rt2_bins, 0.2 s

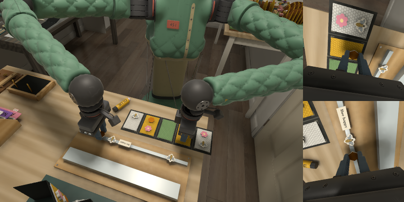R 760 -325 47, 0 0 -100, 96 -29 0, 23. L 748 -25 32, 0 0 -100, 96 -28 0, 23. Camera 1097 -152 585, -68 0 -73, -2 100 3

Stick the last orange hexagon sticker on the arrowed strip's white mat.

0 128 128 128 128 128 128 227 129 128 121 128 128 128 228
